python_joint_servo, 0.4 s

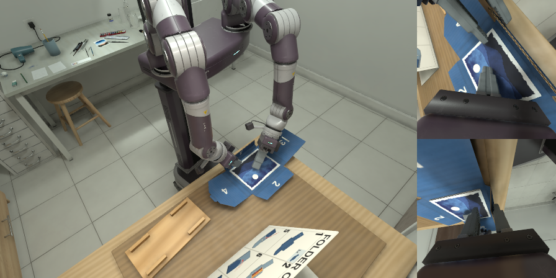R joints 26 41 61 75 -112 -36 5, 350 -195 836, 8 56 -82, -99 15 0, 32. L joints -28 83 -1 89 -69 -36 133, 419 -146 811, 4 -64 -76, -52 64 -57, 0. Torso joints 811. Base. Camera 688 -623 1558, -50 46 -74, 73 68 -7
right.servo_j([0.449, 0.710, 1.067, 1.309, -1.952, -0.625, 0.095])
right.gripper.move(0.032)
left.servo_j([-0.497, 1.445, -0.023, 1.553, -1.203, -0.628, 2.315])
left.gripper.move(0.000)
torso.move(0.811)
base.move(0.000, 0.000, 0.000)

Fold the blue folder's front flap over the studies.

right.servo_j([0.423, 0.802, 0.980, 1.251, -2.021, -0.647, 0.174])
left.servo_j([-0.499, 1.455, -0.024, 1.543, -1.208, -0.621, 2.324])
